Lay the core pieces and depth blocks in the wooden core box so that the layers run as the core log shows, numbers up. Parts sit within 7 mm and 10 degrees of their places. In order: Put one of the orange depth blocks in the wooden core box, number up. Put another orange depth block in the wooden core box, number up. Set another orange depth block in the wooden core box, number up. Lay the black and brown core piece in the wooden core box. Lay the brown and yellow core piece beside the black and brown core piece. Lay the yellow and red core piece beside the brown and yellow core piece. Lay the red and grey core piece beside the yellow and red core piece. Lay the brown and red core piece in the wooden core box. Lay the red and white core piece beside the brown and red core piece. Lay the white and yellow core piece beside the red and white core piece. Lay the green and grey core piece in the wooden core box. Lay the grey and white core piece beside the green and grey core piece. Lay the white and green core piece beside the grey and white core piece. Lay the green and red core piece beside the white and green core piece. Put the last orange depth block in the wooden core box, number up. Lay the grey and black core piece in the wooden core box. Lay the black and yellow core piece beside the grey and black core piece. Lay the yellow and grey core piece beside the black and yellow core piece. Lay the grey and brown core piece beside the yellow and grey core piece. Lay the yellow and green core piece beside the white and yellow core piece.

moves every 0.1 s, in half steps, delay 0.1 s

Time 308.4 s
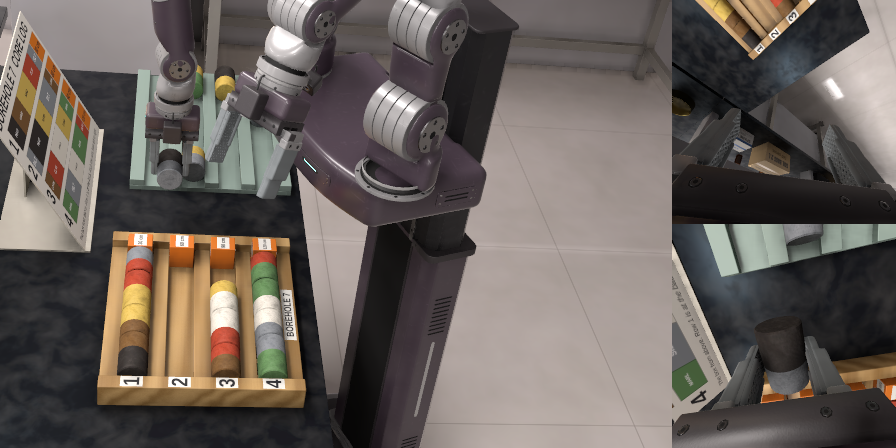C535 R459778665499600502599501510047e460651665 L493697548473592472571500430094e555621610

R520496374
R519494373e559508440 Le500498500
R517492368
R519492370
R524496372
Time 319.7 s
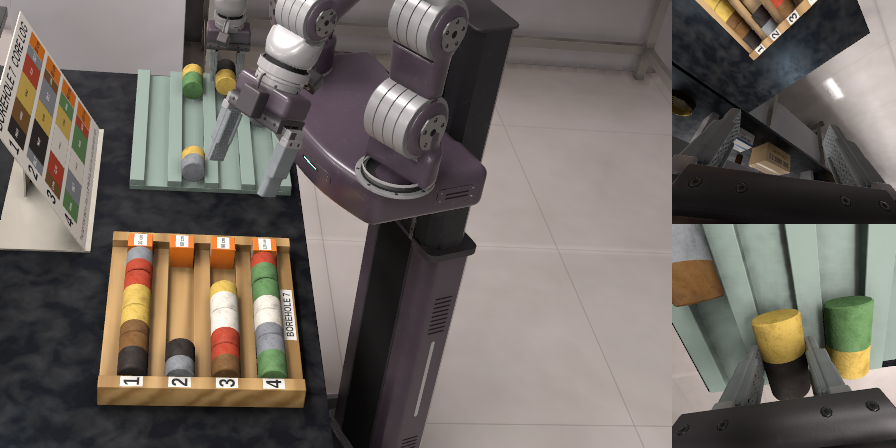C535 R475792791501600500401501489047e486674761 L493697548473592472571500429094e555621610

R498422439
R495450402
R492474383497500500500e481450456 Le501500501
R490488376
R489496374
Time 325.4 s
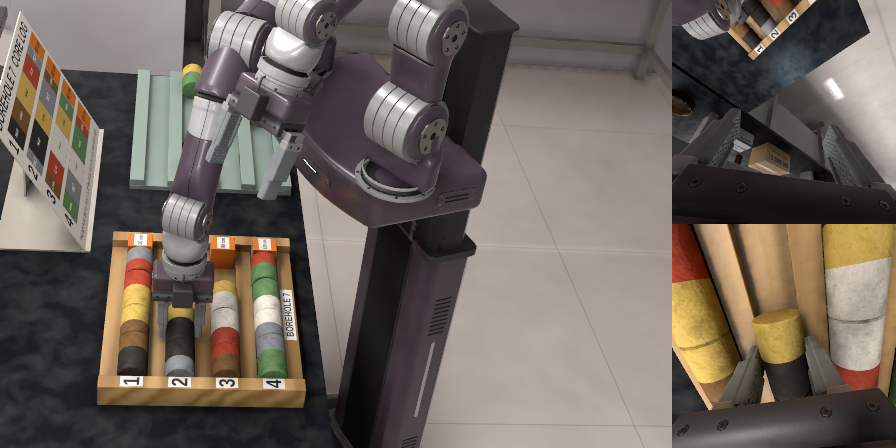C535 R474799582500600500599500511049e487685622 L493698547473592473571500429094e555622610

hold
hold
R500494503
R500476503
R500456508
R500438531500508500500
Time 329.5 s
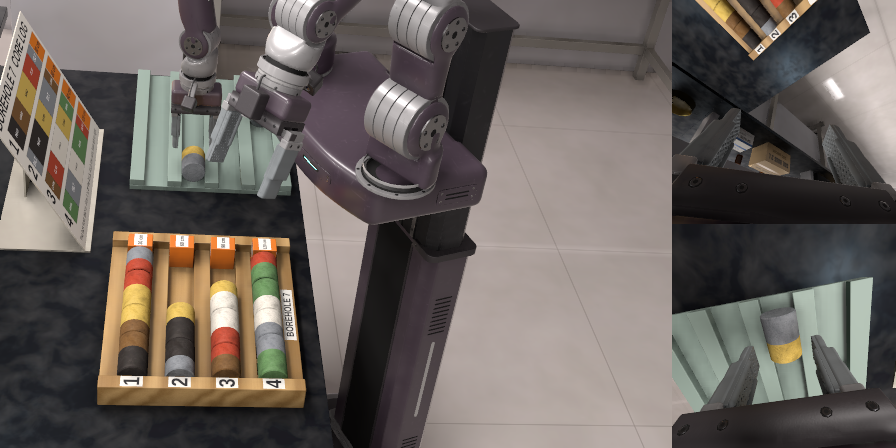C535 R466787706500600500401500488061e463659707 L493697548473592473571500429094e555621610

R504516496
R506534494
R504546496
R501548499
R500532500
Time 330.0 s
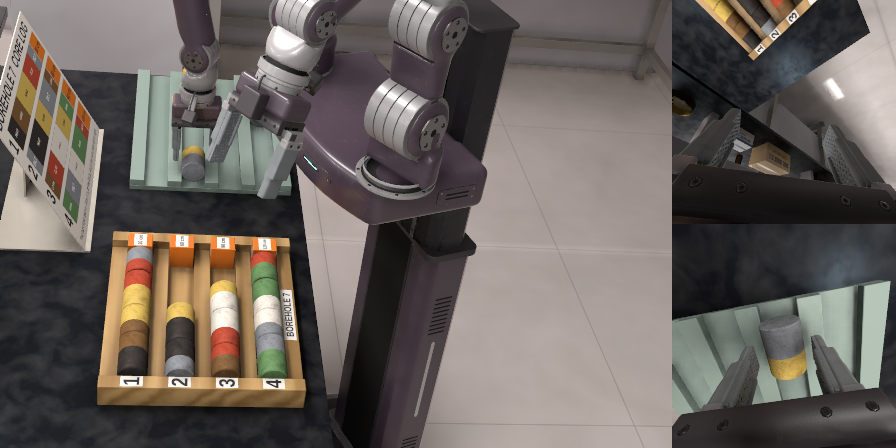C535 R466795705501600500401501488061e459666708 L493697548473592473571500429094e555621610

R501514501
R503504500
hold
hold
R500498500500502500472
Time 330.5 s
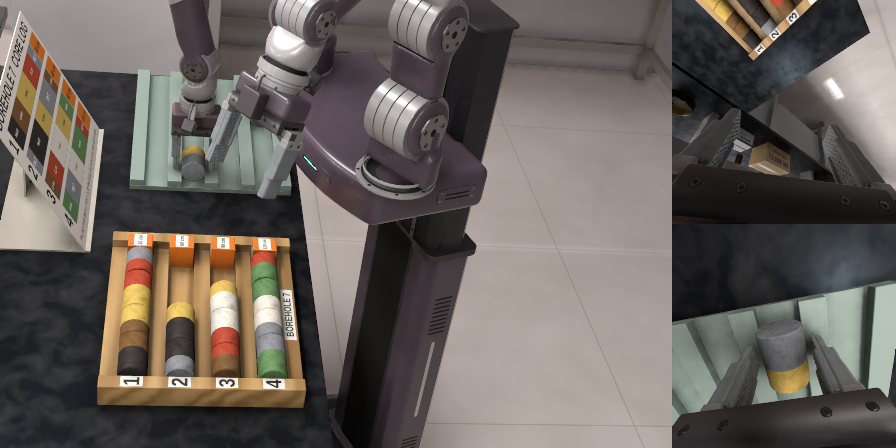C535 R466798705500600500401500488061e457672708 L493697548473592473571500429094e555621610

hold
hold
hold
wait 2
R501478499
R501452499500498500500
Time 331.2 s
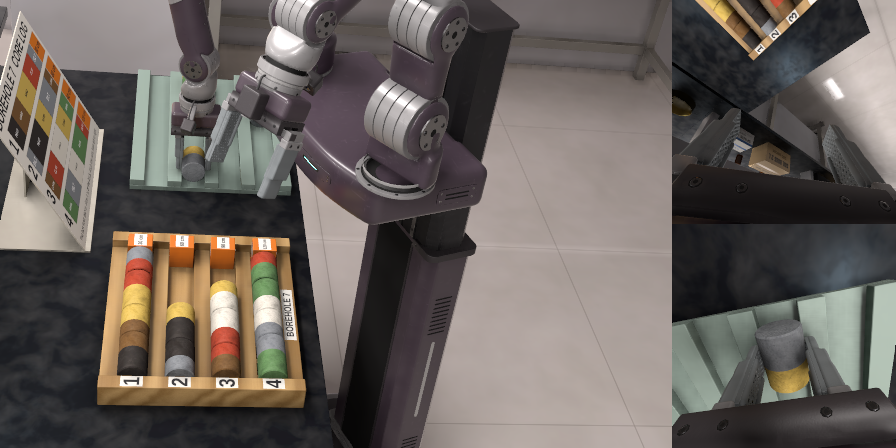C535 R466798705501600500401501489047e457671708 L493697548473592473571500429094e555621610

R503426489500492500500
R503412472500482500500
R504430442501454499500
R503460417501426499500
R499480412499412499500
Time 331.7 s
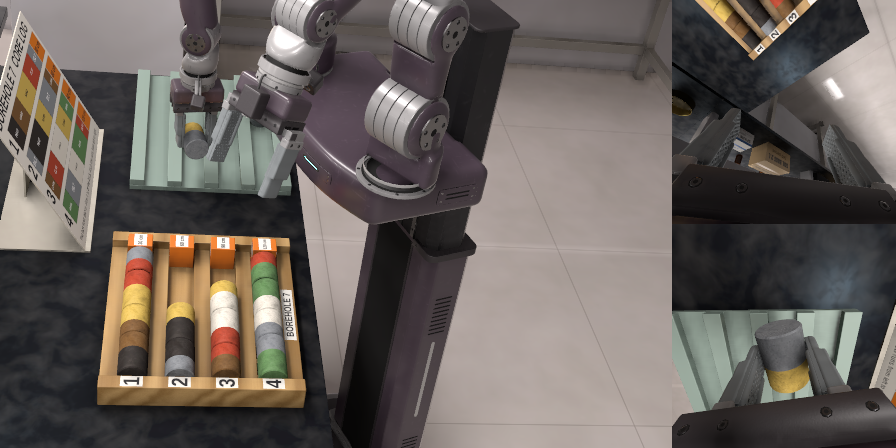C535 R467780696500600501407501464047e465653698 L494697548473592472571500430094e555620610

R496490418497410500500
R496496421497410500500
R496498421499408499500
R495498417499408499500
R494498412499410499500
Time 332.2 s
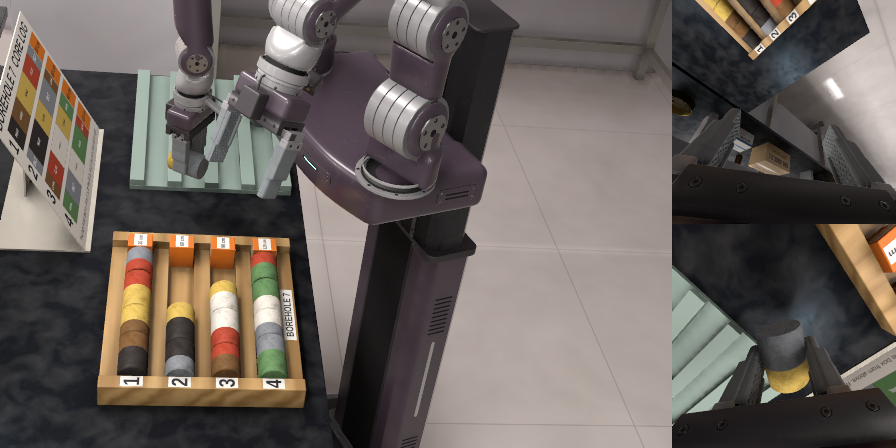C535 R466778674500600502466501406047e468651676 L493697548473592472571500430094e555621610

R494496410499410499500
R493496407499408499500e512502433 Le500502500
R495496402499410499500e508500426 Le500504500
R498496400499412501500e506502422 Le500504500
R502498398499412501500e518508431
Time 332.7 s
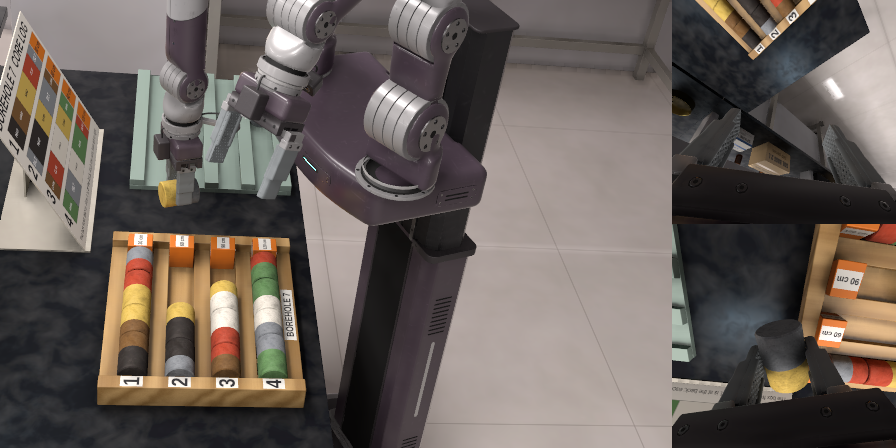C535 R465778648501600501549500413047e470651656 L493697547473592472571500430094e555621610

R506502394499410501500e529514439
R512500391500408500500e533518446
R517498388499410499500e536522449
R526504385499416499500e536526449
R532510388497424500500e536536446
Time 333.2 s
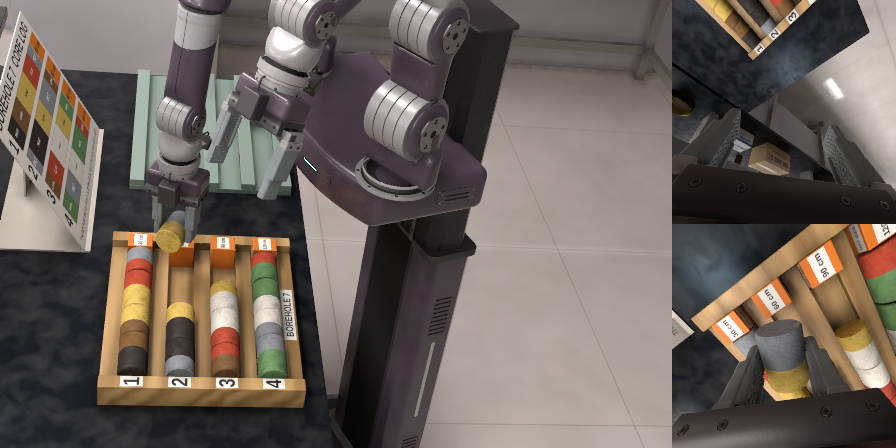C535 R467778618500600502598500479047e478654640 L493698547473592472571500430094e555621610

R529518413497448500500e525536457
R521522447497476500500e514534469
R510516476497490500500e506522483
Re500508494
hold
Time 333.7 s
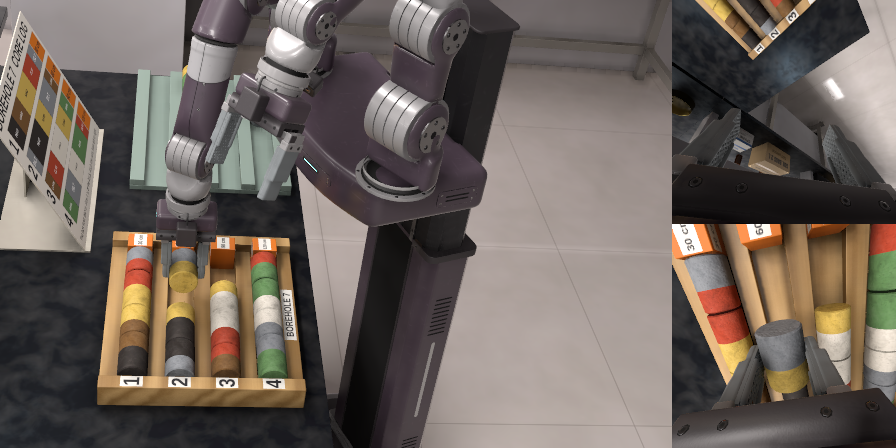C535 R472783602500600501599500512047e484663630 L493698547473592473571500430094e555621610

hold
hold
hold
hold
R501496504
hold
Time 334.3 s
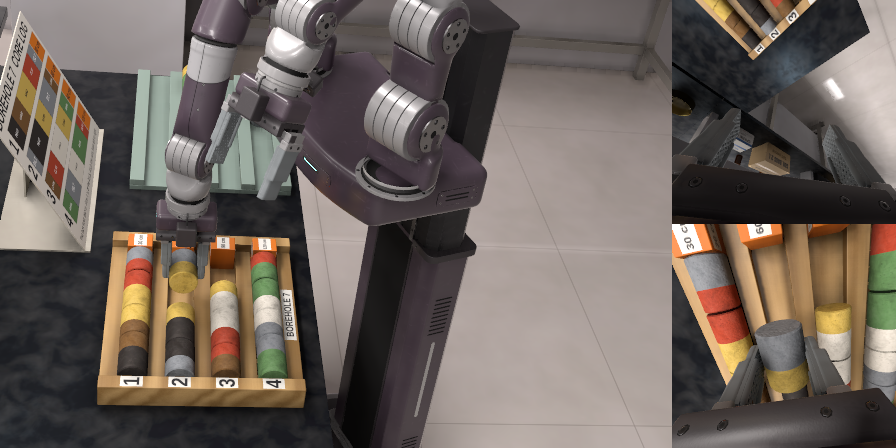C535 R472783602500600501599500512047e484663629 L493698547473592473571500429094e555621610

hold
hold
R499510504500502500500
R499524504
R499540504
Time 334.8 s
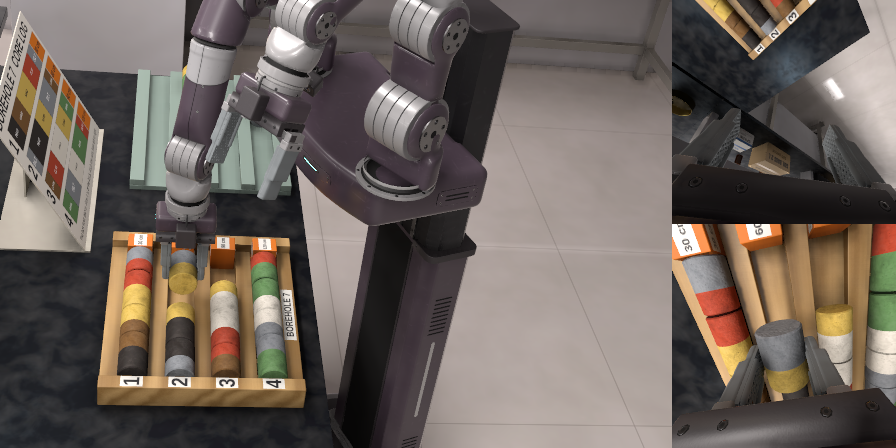C535 R472785602500600501599500511047e484663629 L493698547473592473571500429094e555621610

R501550504
R500548503
R501540501
R501524499
R501510496
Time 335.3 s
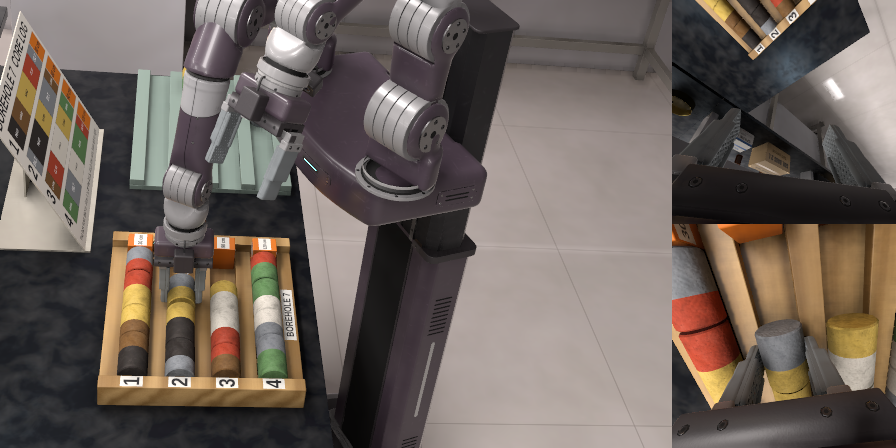C535 R472798602500600501599500511047e482674625 L493698547473592473571500429094e555621610

R501502499
hold
hold
R501500501500500500515
hold
